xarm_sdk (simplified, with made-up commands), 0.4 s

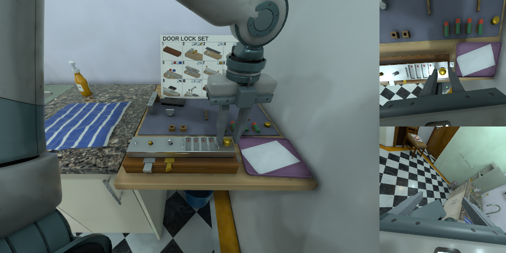R -146 -3 442, -37 78 -50, 60 61 52, 128. L 431 44 82, 0 0 -100, 45 -89 0, 34. Base. Head 22 39. Camera 132 32 349, 72 30 -63, 38 -92 0
right.set_servo_cartesian([-146.2, -2.8, 442.3, 134.3, -43.7, 171.2])
right.set_gripper_position(850)
left.set_servo_cartesian([431.3, 44.3, 81.6, 179.9, -0.1, 27.0])
left.set_gripper_position(223)
base.move(0.0, 0.0, 0.0)
head.move(22.4, 38.7)

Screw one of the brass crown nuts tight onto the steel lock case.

right.set_servo_cartesian([-145.2, -2.0, 442.6, 134.3, -43.7, 171.2])
left.set_servo_cartesian([431.7, 44.7, 81.5, 180.0, -0.2, 28.1])
left.set_gripper_position(93)
